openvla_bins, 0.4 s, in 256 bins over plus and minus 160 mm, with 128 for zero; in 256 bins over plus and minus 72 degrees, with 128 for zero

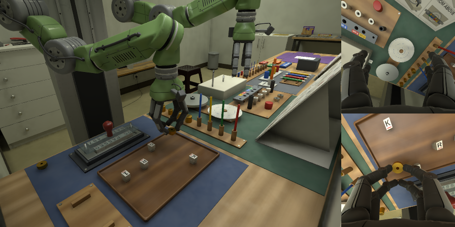R -6 37 577, 3 89 45, -89 23 -40, 20, tips 18 -18 147, 18 17 147, -18 7 143, -18 -8 143. L 247 -166 699, 3 89 46, -25 45 -86, 126, tips 18 74 147, 18 -74 147, -18 -74 147, -18 74 147. Base. Camera 1172, -3 -89 -45

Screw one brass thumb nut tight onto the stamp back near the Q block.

68 113 150 126 73 101 9 128 128 128 128 128 127 128 128 128 128 128 128 128 128 128 128 128 128 255 128 128 128 128 128 128 128 128 128 128 128 128 128 128 128
